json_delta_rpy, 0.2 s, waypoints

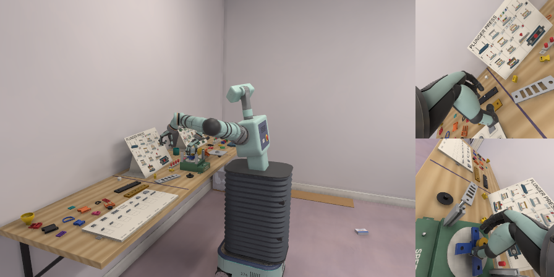R 465 37 112, -1 0 -100, 63 78 -1, 38, tips 11 12 105, 20 63 106, 6 63 105. L 470 384 251, 0 0 -100, -100 0 0, 21, tips 14 -16 91, 14 -63 91, 6 -37 62. Base. Camera -420 1827 687, 38 -90 -22, -92 -39 1

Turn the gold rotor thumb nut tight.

{"right": {"position": {"x": -20.3, "y": -9.5, "z": 0.6}, "rotation": {"roll": 0.3, "pitch": -0.3, "yaw": 1.5}, "grip": 0.44, "thumb": {"thumb_x": 1.7, "thumb_y": 3.1, "thumb_z": -0.1}, "index": {"index_x": -0.1, "index_y": -0.2, "index_z": 0.0}, "middle": {"middle_x": -0.1, "middle_y": -0.5, "middle_z": -0.1}}, "left": {"position": {"x": -1.0, "y": 0.9, "z": 0.2}, "rotation": {"roll": 0.0, "pitch": -0.1, "yaw": 0.0}, "grip": 0.27, "thumb": {"thumb_x": 0.4, "thumb_y": 0.5, "thumb_z": -0.8}, "index": {"index_x": 0.0, "index_y": 0.0, "index_z": 0.1}, "middle": {"middle_x": 0.0, "middle_y": -0.2, "middle_z": -0.4}}, "base": {"forward": 0.0, "left": 0.2, "turn_left": 0.0}}
